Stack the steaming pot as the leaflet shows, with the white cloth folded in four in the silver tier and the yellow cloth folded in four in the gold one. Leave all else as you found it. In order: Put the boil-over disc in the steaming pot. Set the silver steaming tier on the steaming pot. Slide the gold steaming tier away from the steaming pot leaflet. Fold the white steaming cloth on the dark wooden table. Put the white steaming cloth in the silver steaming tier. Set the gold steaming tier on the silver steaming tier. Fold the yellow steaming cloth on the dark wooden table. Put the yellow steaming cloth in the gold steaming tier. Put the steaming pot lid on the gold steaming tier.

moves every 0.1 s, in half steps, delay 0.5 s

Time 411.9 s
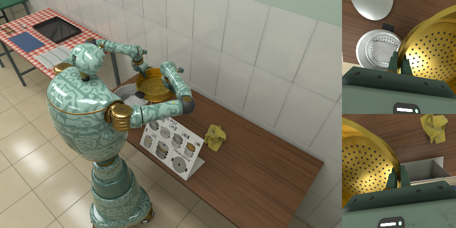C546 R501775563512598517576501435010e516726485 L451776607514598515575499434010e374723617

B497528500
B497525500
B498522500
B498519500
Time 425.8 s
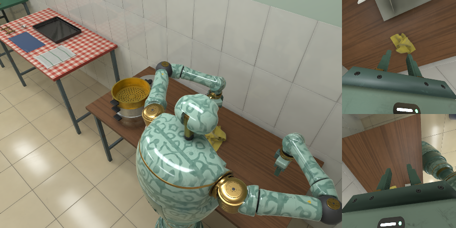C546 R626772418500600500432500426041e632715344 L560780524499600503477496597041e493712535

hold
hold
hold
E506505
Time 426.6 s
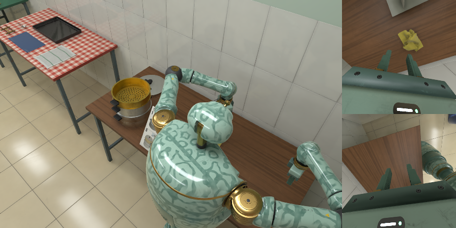C546 R637772406500600500431500427041e641715334 L573780514499600503478497598041e503712526

hold
hold
hold
hold
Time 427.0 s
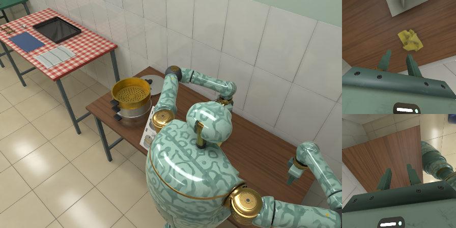C546 R637772406500600500431500427041e641715335 L573780514499600503478497598041e503712526

hold
hold
hold
L500514500
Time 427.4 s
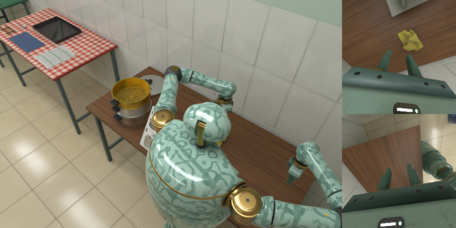C546 R637772407500600500431500427041e641715335 L572780514499600503478497598041e503712526

L500534500
L499562503
L500582504
L500594504500498500500
L499602503
L499604503
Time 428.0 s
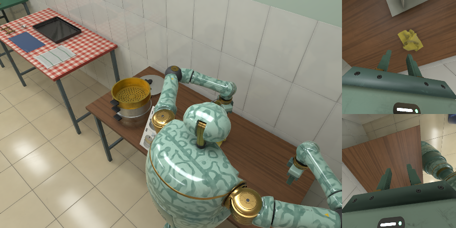C546 R637772406500600500431500427041e641715335 L573780514499600503478497598041e504713526

L500602504
L500602504
L499602503501498497500
L499602503
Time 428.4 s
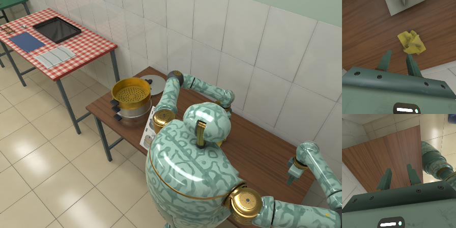C546 R637772407500600500431500427041e641715335 L573798515499600503478497597041e506722526

L499602505e524554478
L500598504e527552475
L502588503
L499568503
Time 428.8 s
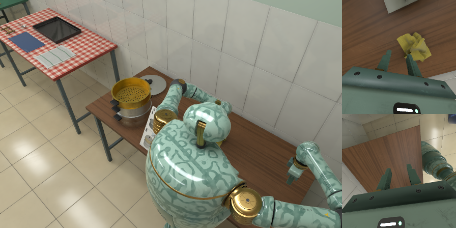C546 R637772407500600500431500427041e641715335 L573821516498600503477497597041e510734524

L499542503502498499500
L500520500
hold
hold
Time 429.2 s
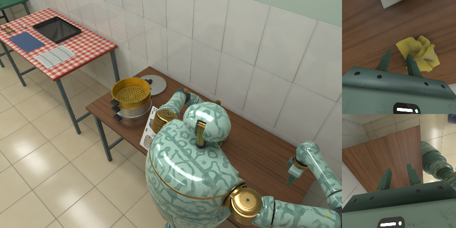C546 R637772407500600500431500427041e641715335 L573843517499600503477497597041e515747520

hold
L500508500
L500518500
L502528499
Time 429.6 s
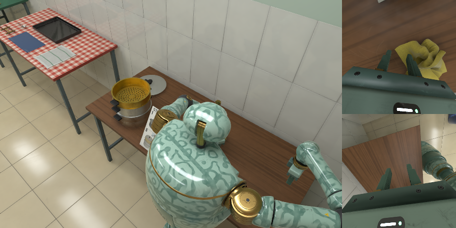C546 R637772407500600500431500427041e641715335 L573854517499600503476497597041e518753516

L503536501
L501536502
L501530502
L502520499
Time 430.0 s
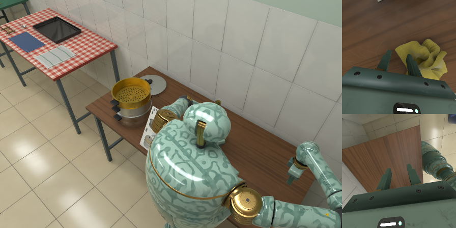C546 R637772407500600500431500427041e641715335 L573856517499600503476497597041e518754515

L500510500
L498506501
L498506504500500500494
L497506507
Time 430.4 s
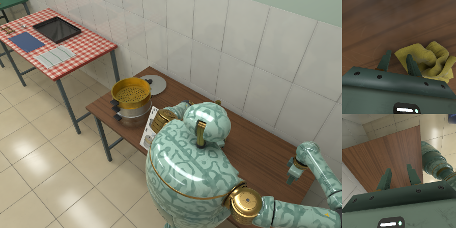C546 R637772406500600500431500427041e641715335 L574863518499600503476497597041e521759511

L496506509500500500492
L495506510
L496506509500500500490
L495506510
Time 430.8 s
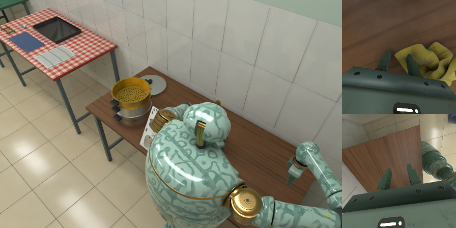C546 R637772406500600500431500427041e641715335 L574865518499600503476497597039e522761510

L495506510500500500493
L493506511
L495508510500500500495
L495508510500500500495
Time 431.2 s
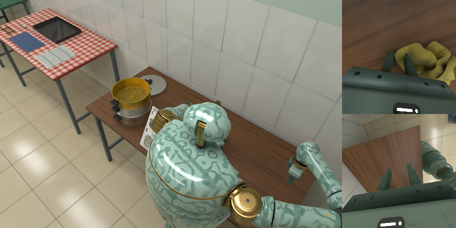C546 R637772406500600500431500427041e641715335 L574865520499600503476497597017e522761510

L495508508
hold
hold
hold
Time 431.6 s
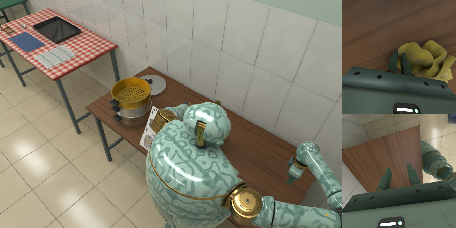C546 R637772406500600500431500427041e641715335 L573865522499600503476497597002e521761510

R499504510504504502500 L497492499500502500500
R501508521506506506500 L499474494500508500500
R501514532510512508500 L506444487500512500500e489458532
R499522540515516510500 L509418480500516500500e488442538
R500524547519518512500 L510406478498520501500
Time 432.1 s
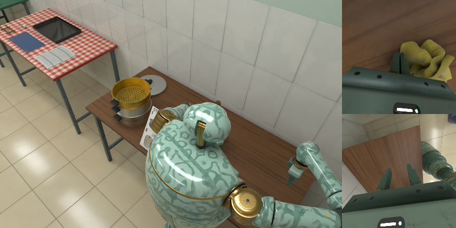C546 R637772406500600500431500427041e641715335 L573865522500600503476497597002e521761510

R500524551520520514503 L512400477498522501500
R501526553519520512500 L512400477498522501500
R502526555519520512500 L512398474498522501500
R501526553520520514500 L512400474498522501500
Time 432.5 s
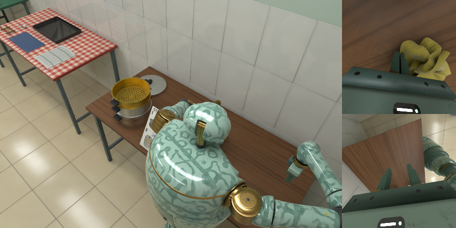C546 R637774411496600505427501431041e642717336 L573858521500600503481497598002e519756514

R500526551522520513500 L512400474498522501500
R497530546523514514500 L513402471498522501500
R493536542524508516500 L514402466498524501500e509444507
R486546534527498518500 L519406458499526503500
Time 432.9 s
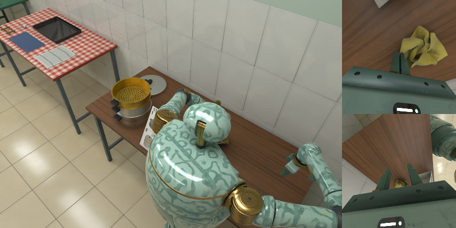C546 R638780422489597519418502443044e642723339 L576837516500600503497497600002e515744521

R482552527530490519500 L523410453499528503500
R478556522530488519500 L524410451498528501500
R475556520531486521500 L523412449498528501500
R475556520531484521500 L523412449498528501500
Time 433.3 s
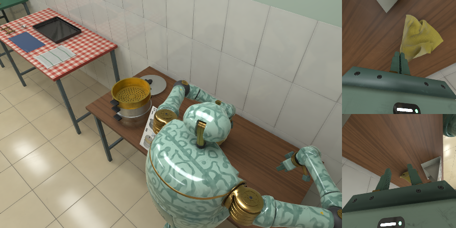C546 R638786433482592536411500454044e642730342 L579816510501600502514498599002e514733524

R475556520531486521500 L524412451498528501500
R476556519531486521500 L524412451498528501500
R475554517531486521500 L524414451498528501500
R475550517530486519500 L522418452498526501500
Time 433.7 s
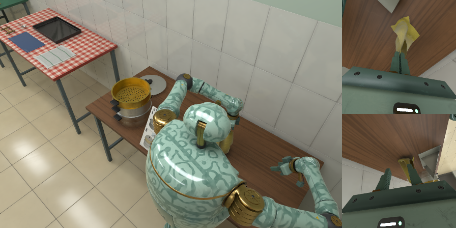C546 R634797440467579552414497450044e640743342 L584796500500600501533498594002e518722523

R479546515526486517500 L520424455500524500500
R486536511520490514500e462548546 L514442468500518500500
R490522506514496508500e470534532 L509464480498512501500
R493512504507498503500e484514516 L503484489
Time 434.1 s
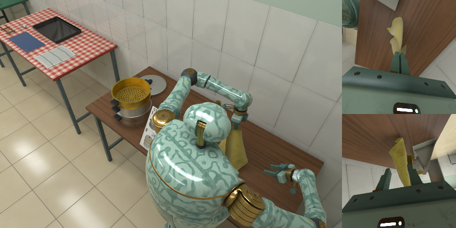C546 R630808444451561562420496440044e633759345 L588779491500600501551499586002e525711520

L500494496
R500500500
hold
L500500500
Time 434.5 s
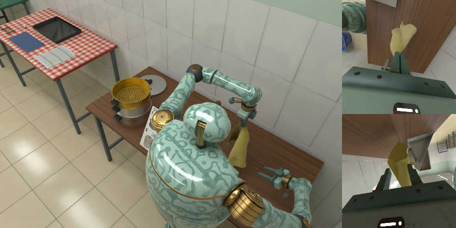C546 R625819448436537567428499431044e625771355 L594760480500600501567500574002e531702515

hold
L500500500
L500502500
hold
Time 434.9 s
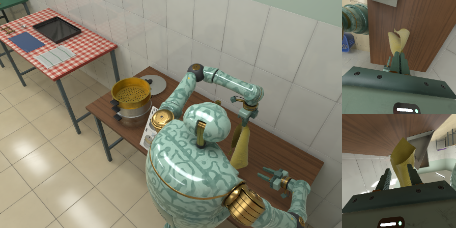C546 R624821449434534567428500430044e623773357 L594758479499600500569500572002e532701514

hold
hold
hold
hold
